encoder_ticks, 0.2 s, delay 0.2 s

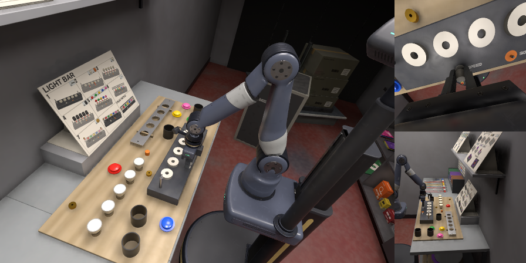R joints -6 23 117 0 40 6, 366 32 81, 0 0 -100, 0 -100 0, 21. Torso joints 538. Base. Camera 266 674 795, 11 -77 -63, -95 -28 17
1979,2307,3379,2045,2508,2119,21,538,0,0,2048

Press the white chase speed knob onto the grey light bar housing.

1979,2324,3383,2045,2488,2118,0,538,0,0,2048
